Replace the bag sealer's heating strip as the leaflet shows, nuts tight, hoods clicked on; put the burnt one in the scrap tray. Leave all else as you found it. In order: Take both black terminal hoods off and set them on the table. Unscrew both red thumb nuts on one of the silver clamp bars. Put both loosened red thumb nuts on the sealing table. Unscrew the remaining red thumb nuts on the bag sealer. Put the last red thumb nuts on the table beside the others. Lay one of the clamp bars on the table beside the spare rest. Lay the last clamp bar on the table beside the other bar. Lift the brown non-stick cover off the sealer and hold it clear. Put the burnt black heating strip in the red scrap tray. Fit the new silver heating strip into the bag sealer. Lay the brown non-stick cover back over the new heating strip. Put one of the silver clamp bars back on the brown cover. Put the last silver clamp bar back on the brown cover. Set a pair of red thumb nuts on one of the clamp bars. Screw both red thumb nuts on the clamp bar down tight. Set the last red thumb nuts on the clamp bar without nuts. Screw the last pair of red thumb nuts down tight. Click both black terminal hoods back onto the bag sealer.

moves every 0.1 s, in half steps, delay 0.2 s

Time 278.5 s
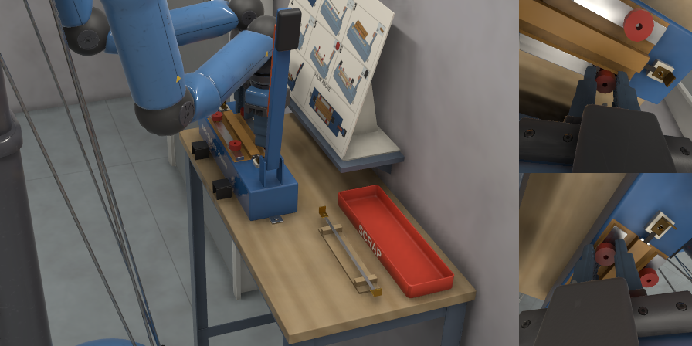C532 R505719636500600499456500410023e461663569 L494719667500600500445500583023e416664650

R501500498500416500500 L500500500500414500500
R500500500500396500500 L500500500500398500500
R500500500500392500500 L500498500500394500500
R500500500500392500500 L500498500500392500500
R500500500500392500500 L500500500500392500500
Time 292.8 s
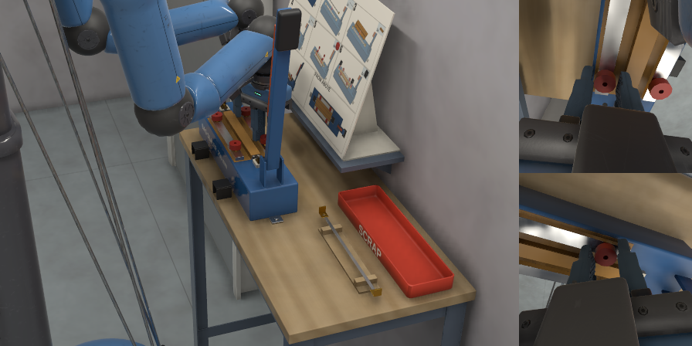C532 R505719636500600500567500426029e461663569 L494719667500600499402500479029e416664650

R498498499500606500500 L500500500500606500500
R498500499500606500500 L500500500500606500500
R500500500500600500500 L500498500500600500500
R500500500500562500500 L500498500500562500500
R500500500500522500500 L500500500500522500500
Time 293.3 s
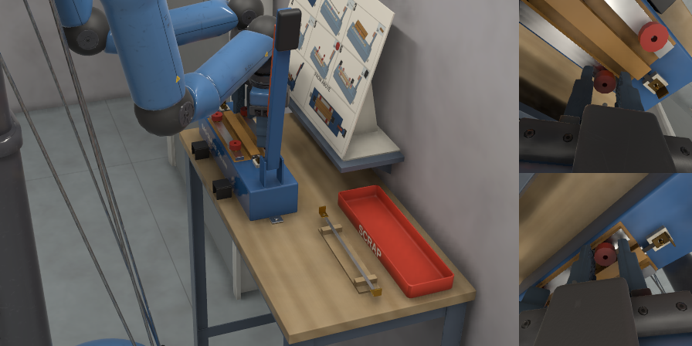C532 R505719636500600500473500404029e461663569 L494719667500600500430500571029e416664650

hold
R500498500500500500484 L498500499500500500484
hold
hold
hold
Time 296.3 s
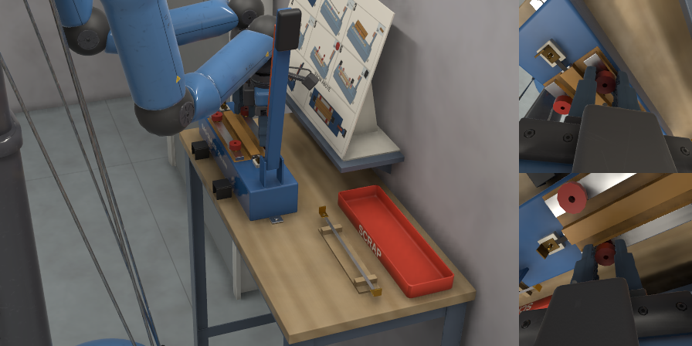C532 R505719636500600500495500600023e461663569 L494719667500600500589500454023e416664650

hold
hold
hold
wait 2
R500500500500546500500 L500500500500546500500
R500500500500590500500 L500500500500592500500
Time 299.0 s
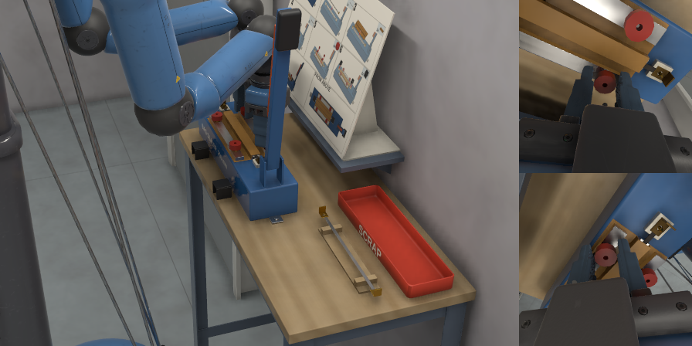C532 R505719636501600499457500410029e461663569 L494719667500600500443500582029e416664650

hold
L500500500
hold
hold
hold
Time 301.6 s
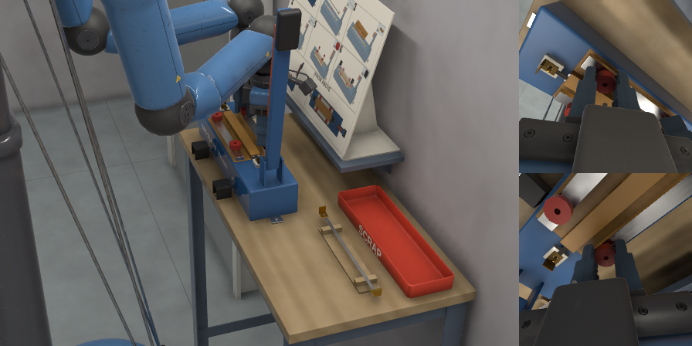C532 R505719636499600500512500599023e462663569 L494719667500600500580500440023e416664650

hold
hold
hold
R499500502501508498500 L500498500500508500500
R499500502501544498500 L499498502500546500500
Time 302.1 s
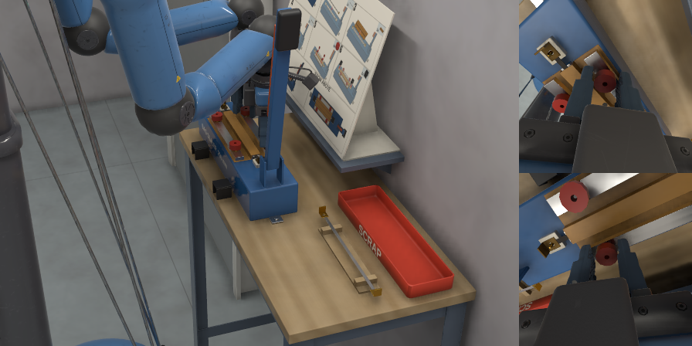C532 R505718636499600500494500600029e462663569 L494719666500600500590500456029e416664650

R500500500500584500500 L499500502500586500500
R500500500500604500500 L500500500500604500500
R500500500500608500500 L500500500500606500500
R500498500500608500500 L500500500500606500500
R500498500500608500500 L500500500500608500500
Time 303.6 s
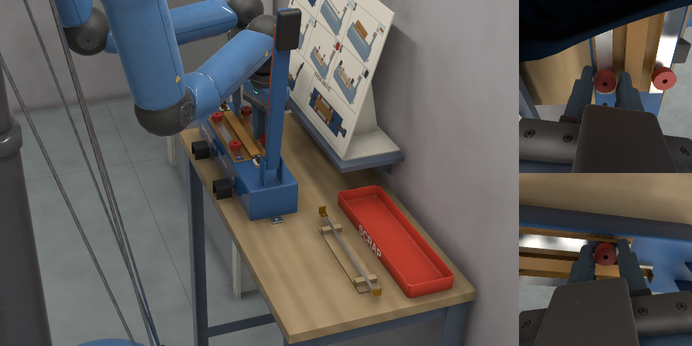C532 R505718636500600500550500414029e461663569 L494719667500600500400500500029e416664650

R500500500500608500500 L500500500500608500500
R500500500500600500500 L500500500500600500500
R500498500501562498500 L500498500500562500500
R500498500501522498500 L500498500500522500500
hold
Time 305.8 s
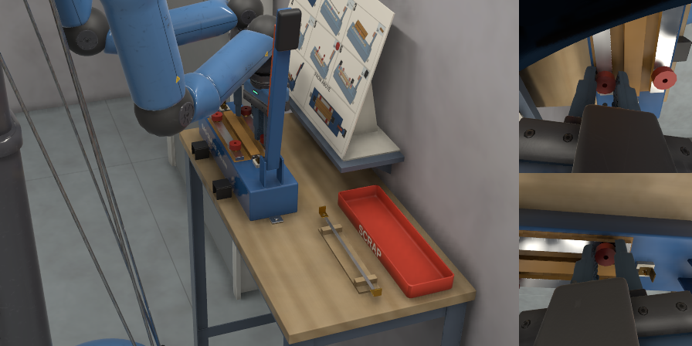C532 R505718636500600500563500423023e461663569 L494719666500600500401500483023e416664650

R500496500500392500500 L497496501500392500500
R500496500500392500500 L497496501500392500500
R500496500500392500500 L497496501500392500500
R500496500500392500500 L497496501500392500500
R500496500500394500500 L498496499500392500500
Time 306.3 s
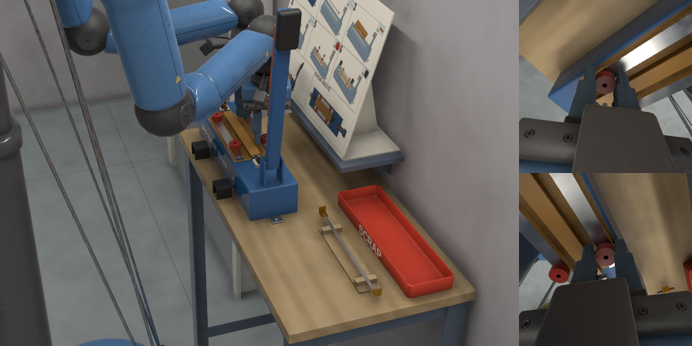C532 R505718636500600500599500513023e461663569 L495719667500600500462500408023e416664650

R500496500500394500500 L497496498500394500500
R500494500500392500500 L497494498498394499500
R500494500500392500500 L497494498498392499500
R500494500500400500500 L497494498500400500500
R498498499500438500500 L498498499500438500500
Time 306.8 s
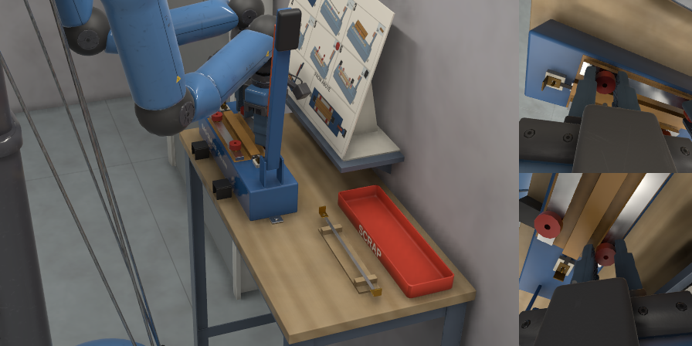C532 R505718636499600500550500587023e461663569 L495719667500600500550500413023e416664650

hold
hold
R499500497500500500500 L498500499499500502500
hold
L498500499500500500500
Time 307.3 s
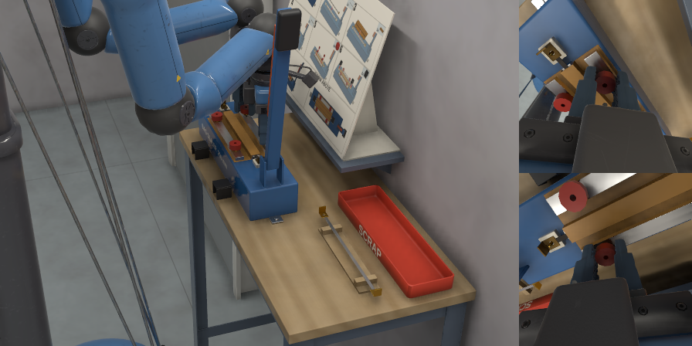C532 R505718636499600500494500600023e462663569 L495718667500600500590500455023e416664650

R500498500 L499498497
R500482500 L499482497
R497468501500504500500 L496468500500504500500
R490476501500524500500 L473476510500518500500
R482492503500544500500 L447492520500536500500
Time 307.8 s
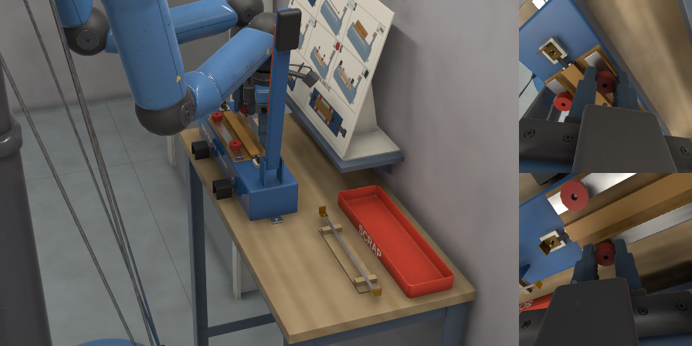C532 R505717636499600500494500600023e462663569 L494717667500600500590500456023e416664650

R476500505500560500500 L430500529500548500500
R475500507500568500500 L420500535500556500500
R474500508500570500500 L417502536500558500500
R475500507500572500500 L418502534502558501500
R475500504500572500500 L428500530502552501500
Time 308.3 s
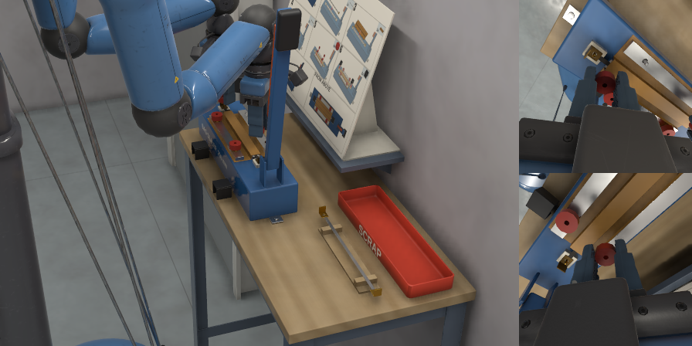C532 R501713637500600500530500595023e460664568 L482714672500600500573500431023e404665648

R475500504500570500500 L439504525502544501500
R474500506500570500500 L464528514502526501500
R475500507500572500500 L488554505
R475500507502572501500 L499572502
R475500507502572501500 L502578501500500500500
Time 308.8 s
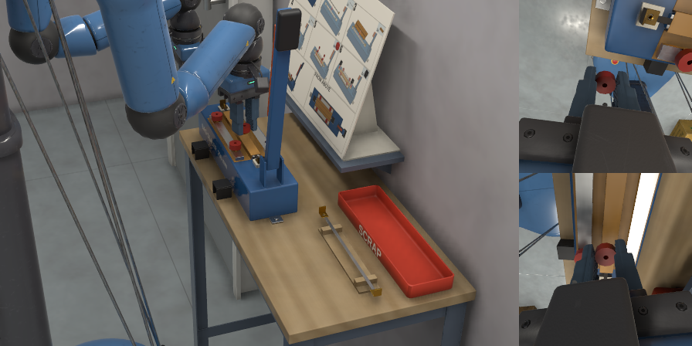C532 R494713638500600500583500556023e458664567 L463715680501600500534500406023e392665643

R475500507499572502500 L502572501
R474500506499572502500 L500560500
R474500506500572500500 L498542499
R474500506500572500500 L499526497500500500510
R475498507500572500500 L501512498500500500507
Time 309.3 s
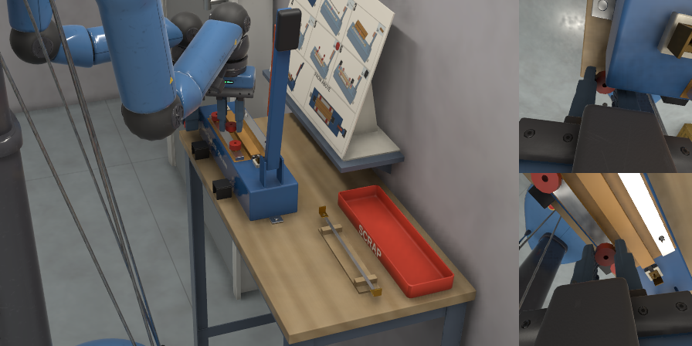C532 R486714640500600500599500483023e456664567 L463736680500600500532500405023e393665643

R474500506500570500500 L500502500
R474500506500572500500
R475500507502570501500
R478500506502564501500
R481504505500554500500
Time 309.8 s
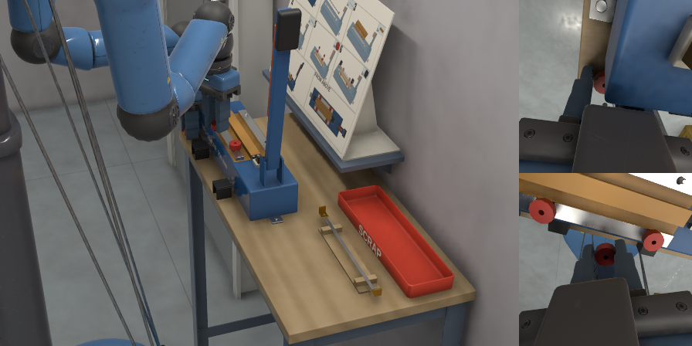C532 R479714642501600500566500425023e455664566 L462739680500600500532500405030e393665643

R487526502500532500500
R496552500500512500500
R501572498
R502578501
R500572500
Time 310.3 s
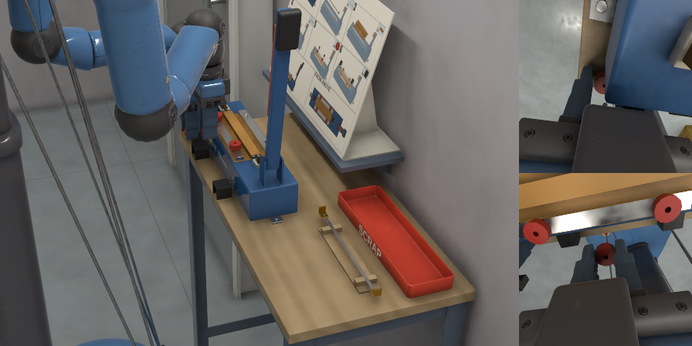C532 R475718643501600500532500405023e454664566 L462739680500600500532500405030e393665643

R500560500
R498542499
R498526499500500500510
R500512500500500500507
hold
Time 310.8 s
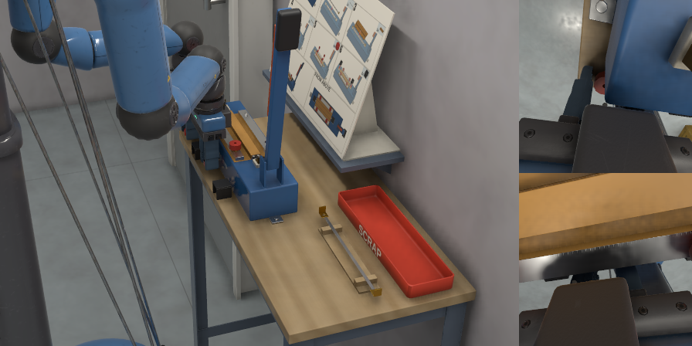C532 R475738643500600500532500405023e455664567 L463739680500600500532500405030e393665643

hold
hold
hold
hold
hold
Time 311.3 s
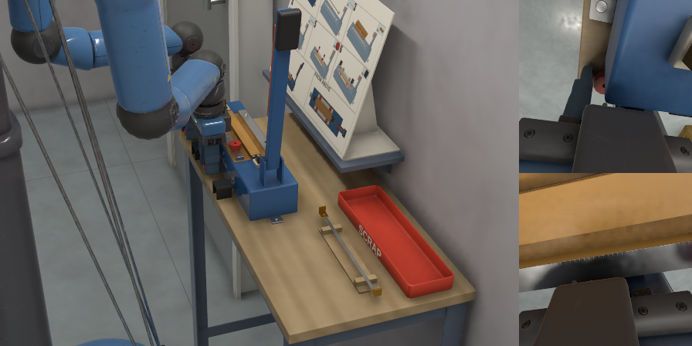C532 R475739643500600500532500405030e455664567 L463739680500600500532500405030e393665643

hold
R500478500 L500478500
R500452500 L500452500
R500426500 L500428500
R498412499 L500412500
R498410499 L500410500
R502422497500504500503 L501422498500504500503
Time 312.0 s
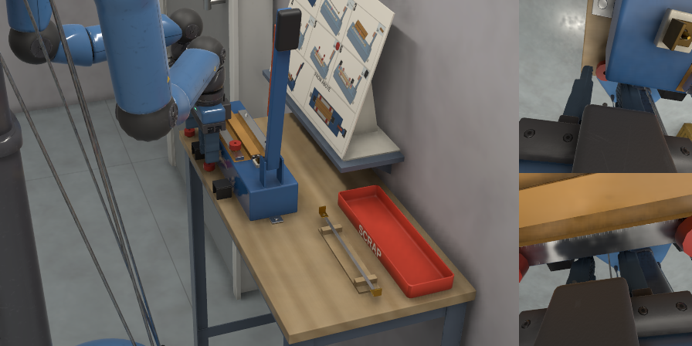C532 R475730643501600500532500405030e454664566 L463730680500600500532500405030e392665643

R513454489500520500500 L506454494500524500500
R526484478499540502500 L510484490499548502500
R537496468499556502500 L512498486499564502500
R540494466500564500500 L514500483500570500500
R540496463498564499500 L514498483500572500500
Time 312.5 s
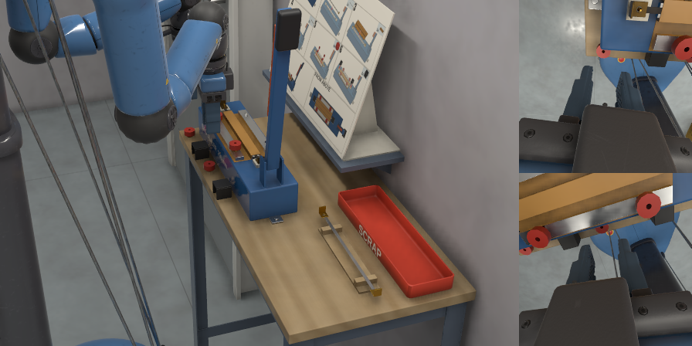C532 R478713641500600500517500401031e454665564 L464714679500600500514500401033e393665643

R536496465498560499500 L514498483500574500500
R528496475500548500500 L514498483500574500500
R519498483500532500500 L514498483500574500500
R509500492498516499500 L515498486500574500500
R504500498 L515498486500574500500
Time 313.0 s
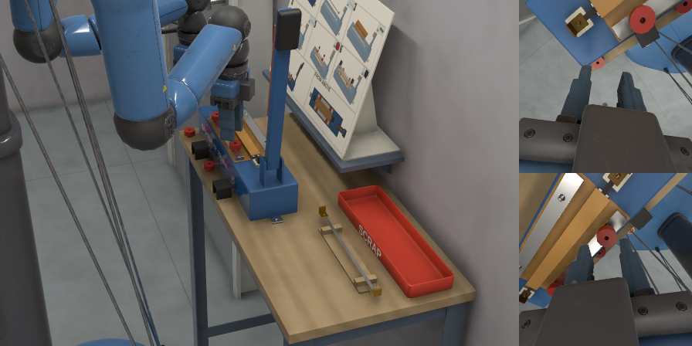C532 R488712632500600500462500408033e454665560 L467713674500600500448500415033e394665645

L514498483500574500500
L513498482500574500500
L513498485498574499500
L513498485498574499500
L514498483500574500500
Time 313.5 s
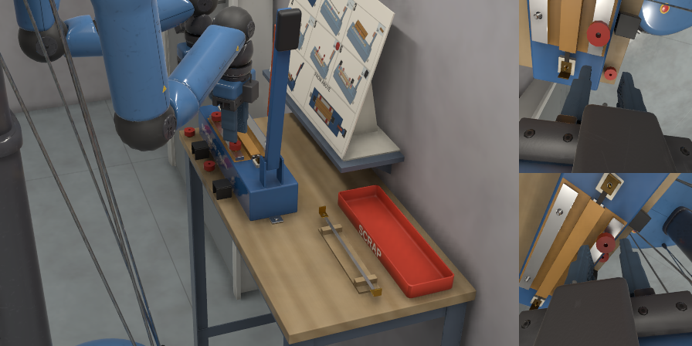C532 R489712631500600499455500411033e454665560 L471713670500600500405500469033e396666646

L514498483500574500500
L514498483500572500500
L514498483500572500500
L513498485500572500500
L513498485500570500500
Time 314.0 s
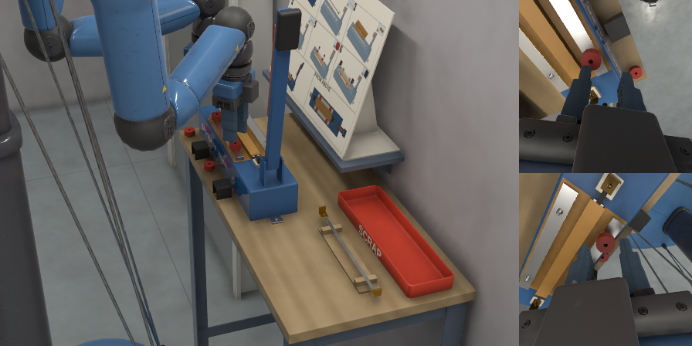C532 R489712631500600499456500410033e454665560 L475713665500600500408500538033e399666647

L510500487498556499500
L507500492498538499500
L503498495500520500500
L501498498
hold
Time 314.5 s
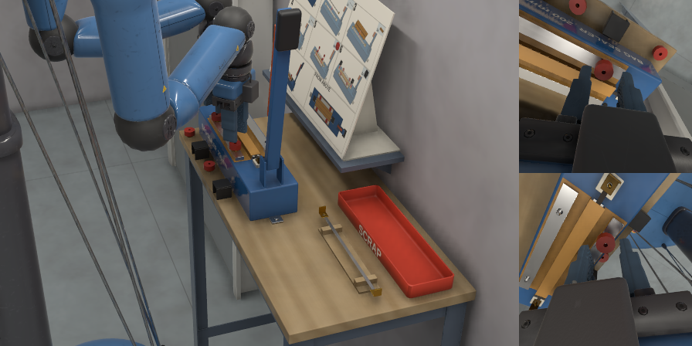C532 R489712631500600499456500410033e454665560 L479713662500600500442500582033e401666647

hold
R500514500 L500514500
R500528500 L500528500
R500530500 L500532500
R500526500502500501500 L500528500
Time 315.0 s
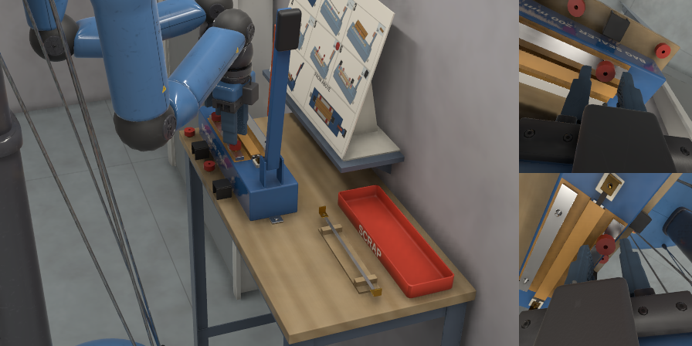C532 R489714631500600499456500410033e454665560 L479715661500600500445500583033e401666647

R498516499 L498516499
hold
R500500500 L500500500
R500500500500500500480 L500500500500500500480
hold
hold
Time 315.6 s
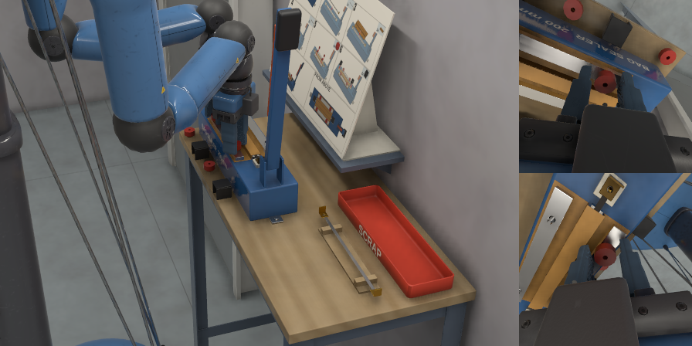C532 R489719631500600500456500410033e454665559 L479719661500600500445500583033e400666647

hold
R500498500
hold
hold
hold
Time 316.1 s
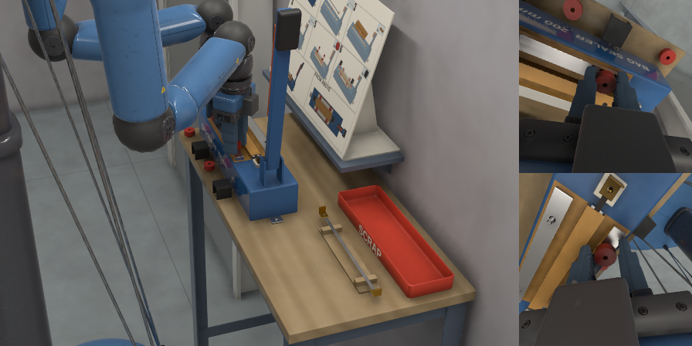C532 R489719631500600500456500410024e454665559 L479719661500600500445500583023e400666647

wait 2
R500498500500456500500 L500498500500454500500
R500498500500410500500 L500498500500410500500
R500498500500394500500 L500498500500394500500
R500498500500392500500 L500498500500392500500
R500498500500392500500 L500498500500392500500
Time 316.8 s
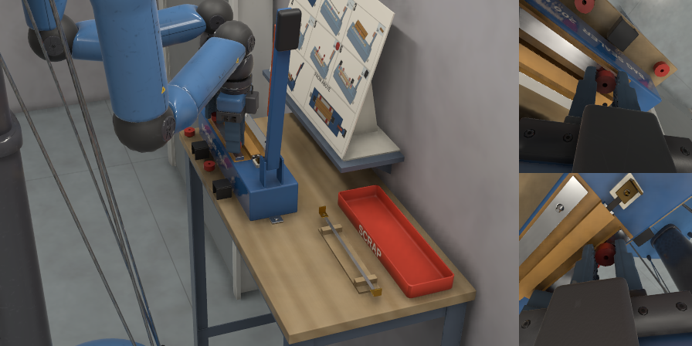C532 R489719631500600500487500401023e454665559 L479719661500600500420500560023e400666647

R500498500500394500500 L500498500500394500500
R500498500500394500500 L500498500500394500500
R500498500500392500500 L500498500500392500500
R500498500500392500500 L500498500500392500500
R500498500500392500500 L500498500500394500500
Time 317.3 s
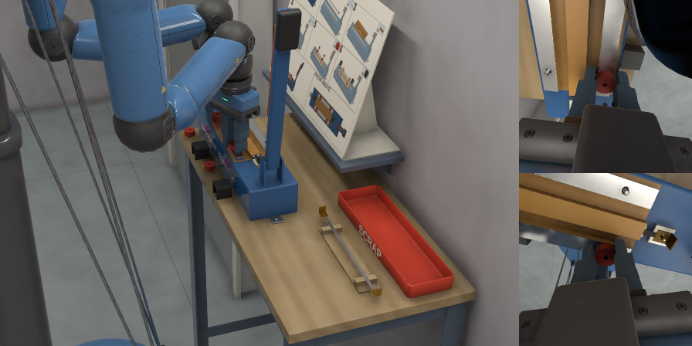C532 R489719631500600500577500437023e454665559 L479719661500600500407500464023e400666647

R500498500500392500500 L500498500500394500500
R500498500500394500500 L500498500500392500500
R500498500500394500500 L498498499500392500500
R500498500500392500500 L498498499500392500500
R500498500500392500500 L498498499500394500500
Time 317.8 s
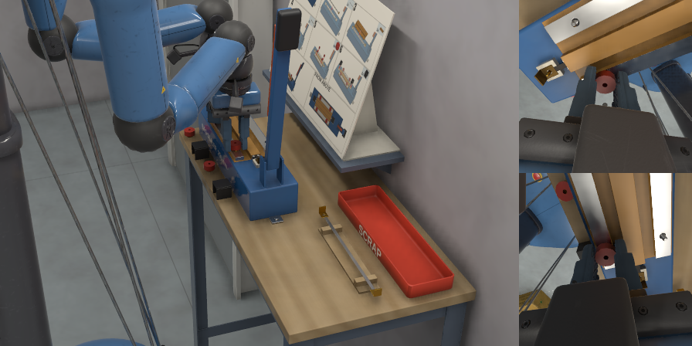C532 R489719631500600500594500533023e454665559 L479719661500600500482500402023e400666647

R500498500500394500500 L498498499500394500500
R500498500500394500500 L498498499500392500500
R500498500500400500510 L498498499500400500510
R500498500500438500506 L498498499500438500506
R500498500500478500500
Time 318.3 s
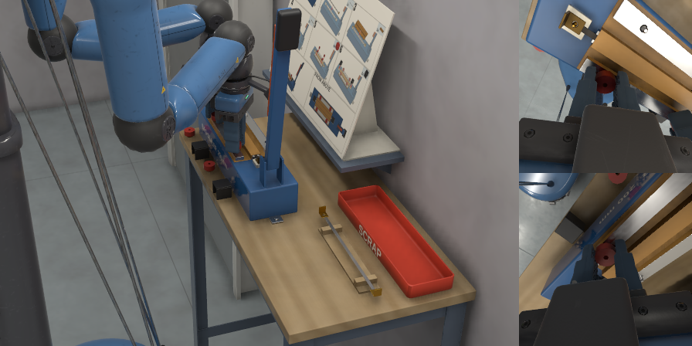C532 R489719631500600500522500598023e454665559 L479719662500600500574500433023e400666647

hold
R499500497499508502500 L500500500500508500500
R498500499499546502500 L500500500500544500500
R500500500500586500500 L500500500500584500500
R500500500500604500500 L500500500500604500500
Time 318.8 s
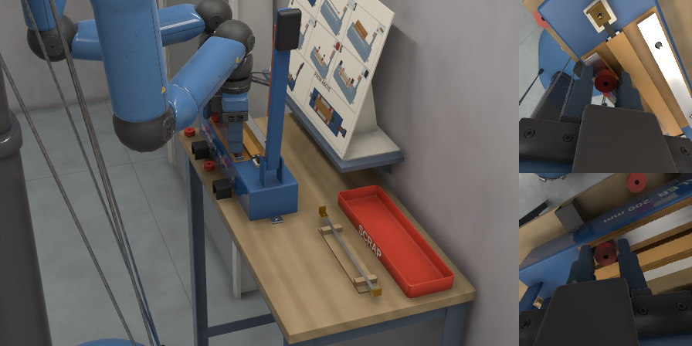C532 R489719631500600500496500600029e454665559 L479719661500600500589500454029e400666647

R500500500500606500500 L500500500500608500500
R500500500500606500500 L500500500500608500500
R498500499500606500500 L500498500500606500500
R498500499500608500500 L500498500502608501500
R500498500500608500500 L500500500502608501500
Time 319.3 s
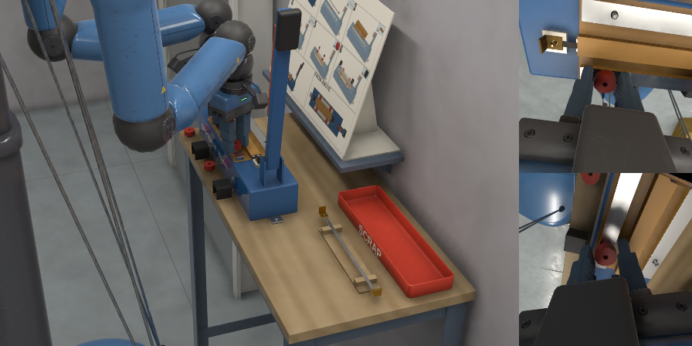C532 R489719631500600500577500564029e454665559 L479719661500600500517500401029e400666647

R500498500500608500500 L500500500500606500500
R500500500500608500500 L500500500500606500500
R500500500500606500500 L500500500500608500500
R500500500500606500500 L500500500500608500500
R500500500500608500500 L500498500500608500500
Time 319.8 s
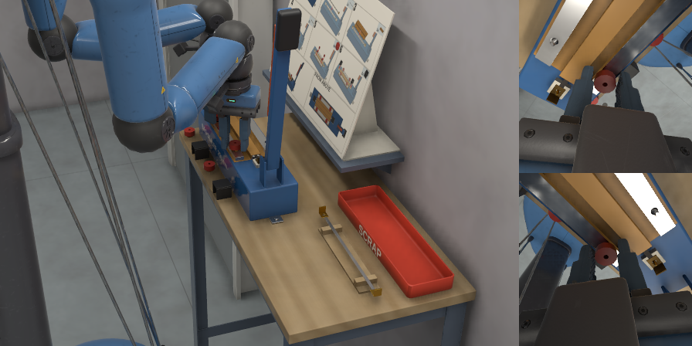C532 R489719631500600500597500477029e454665559 L479719662500600500432500427029e400666647

R500500500500608500500 L500498500500606500500
R500498500500606500500 L500500500500606500500
R500498500500606500500 L500500500500608500500
R500500500500608500500 L500500500500608500500
R500500500500600500500 L500498500500600500500
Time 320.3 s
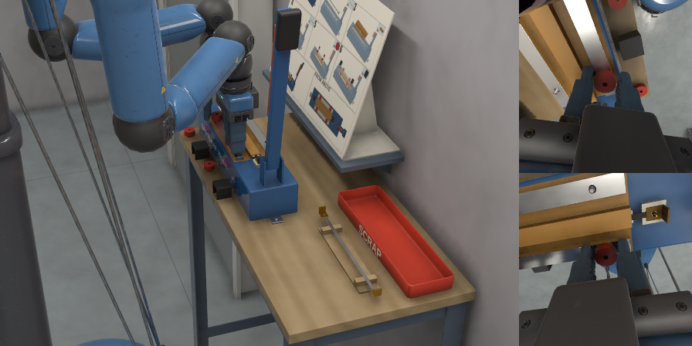C532 R489719631500600500522500403029e454665559 L479719662500600500404500529029e400666647

R500500500502562501500 L500498500500562500500
hold
R498500499500504500500
R498498499500500500484 L498500499500500500484
hold
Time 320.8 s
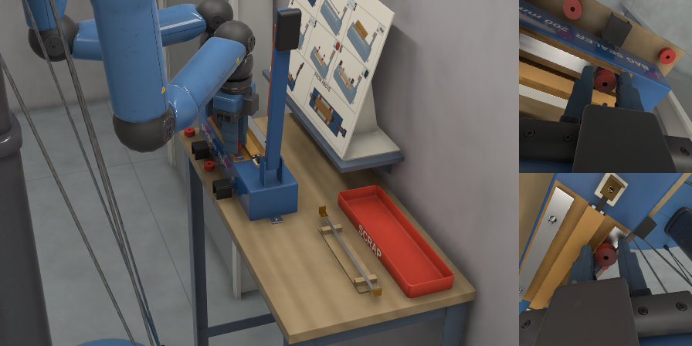C532 R489719631500600500455500411029e454665559 L479719662500600500445500583029e401666647

L500500500
hold
hold
hold
R501500498498492499500 L500500500500492500500
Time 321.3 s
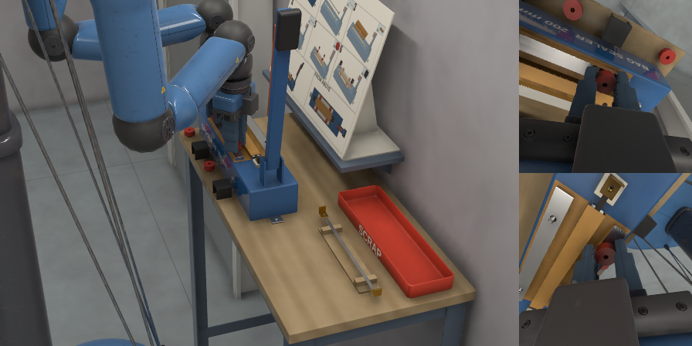C532 R489719631500600500455500411023e454665559 L479719661500600500445500583023e400666647

R501500498498454499500 L500500500500454500500
R500500500500414500500 L500500500500414500500
R500500500500398500500 L500500500500396500500
R500500500500394500500 L500500500500394500500
R500500500500392500500 L500500500500394500500
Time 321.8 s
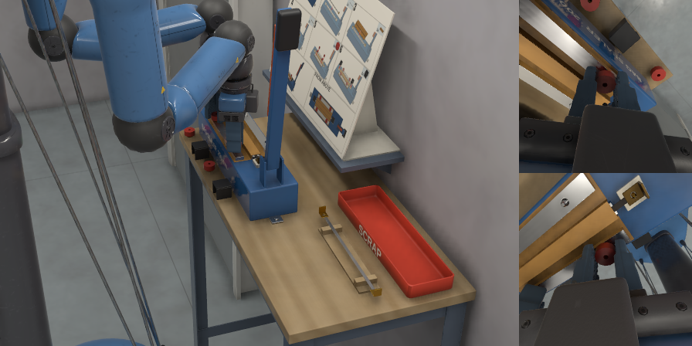C532 R489719631500600500498500400023e454665559 L479719661500600500415500552023e400666647

R500500500500392500500 L500500500500392500500
R500500500500392500500 L500500500500392500500
R500500500500394500500 L500500500500392500500
R500500500500394500500 L500500500500392500500
R500500500500392500500 L500500500500394500500
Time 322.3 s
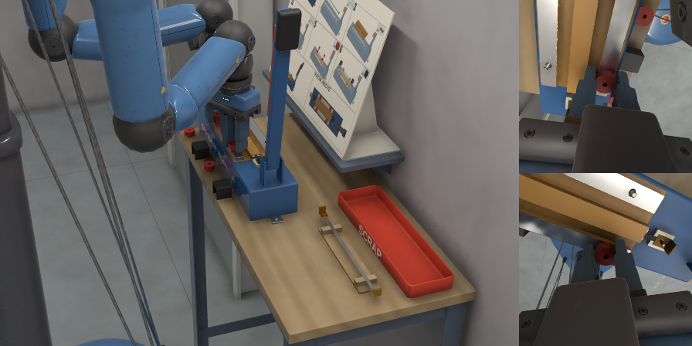C532 R489719631500600500578500437023e454665559 L479719661500600500407500464023e400666647

R500500500500392500500 L500500500500394500500
R500500500500394500500 L498500499500394500500
R500500500500394500500 L498500499500392500500
R500500500500392500500 L498500499500392500500
R500500500500392500500 L498500499500394500500
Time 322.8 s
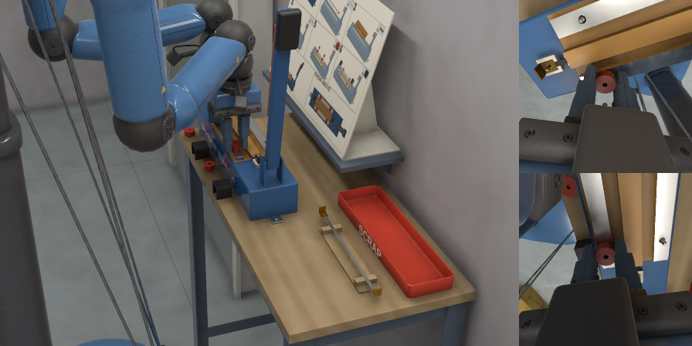C532 R489719631500600500591500542023e454665559 L479719661500600500492500400023e400666647

R500500500500392500500 L498500499500394500500
R500500500500394500500 L498500499500392500500
R498500499500402500510 L498500499499400502510
R498500499500438500506 L498500499499438502506
R498500499500478500500 L498500499500478500500
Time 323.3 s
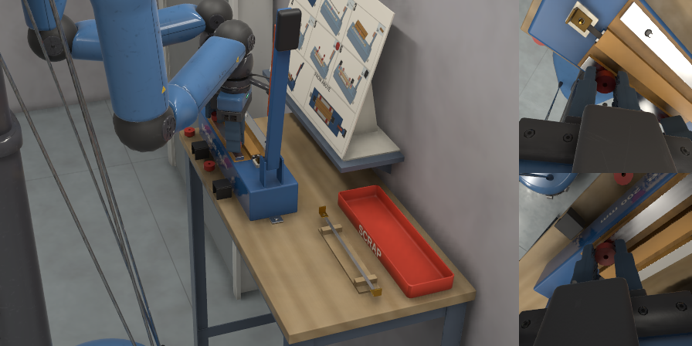C532 R489719631500600500513500599023e454665559 L479719662500600500580500440023e400666647

hold
hold
hold
hold
hold
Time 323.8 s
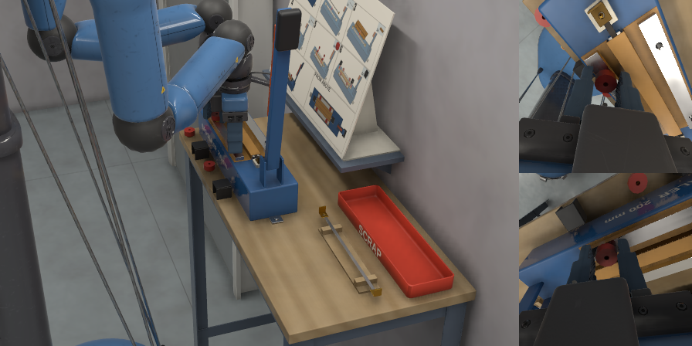C532 R489719631500600500494500600029e454665559 L479719661500600500590500456029e400666647

hold
R500500500500544500500 L500500500500546500500
R500500500500590500500 L500500500500590500500
R500500500500606500500 L500498500500606500500
R500498500500606500500 L500498500500606500500
R500498500500606500500 L500500500500608500500
R500500500500608500500 L500500500500608500500
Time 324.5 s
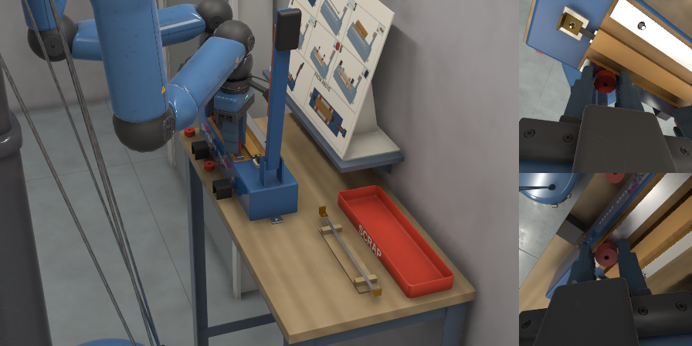C532 R489719631500600500537500593029e454665559 L479719661500600500563500422029e400666647

R500500500500608500500 L500500500500606500500
R500500500500606500500 L501500498500606500500
R500500500500606500500 L501500498500606500500
R500500500500608500500 L500500500500608500500
R500500500500608500500 L500498500500608500500
